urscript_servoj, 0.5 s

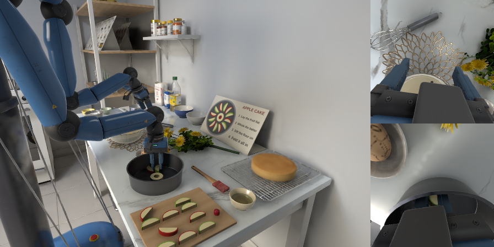R joints -28 7 84 0 -90 -52, 434 -29 21, 0 0 -100, 98 -17 0, 23. L joints 25 -8 122 0 -91 0, 420 377 156, 35 16 -92, 43 -90 0, 94. Torso joints 729. Base. Camera 381 -851 502, 20 92 -34, 98 -21 0
servoj([-0.4853, 0.1245, 1.4581, 0.0002, -1.5788, -0.9102]) # right
rq_move(193) # right
servoj([0.4440, -0.1447, 2.1271, 0.0032, -1.5844, 0.0047]) # left
rq_move(0) # left
set_torso([0.729])
set_base([0.000, 0.000, 0.0000])

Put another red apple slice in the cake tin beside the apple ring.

servoj([-0.4320, 0.0862, 1.7425, 0.0035, -1.8259, -0.9117]) # right
rq_move(169) # right
servoj([0.4427, -0.1449, 2.1279, 0.0021, -1.5847, 0.0056]) # left
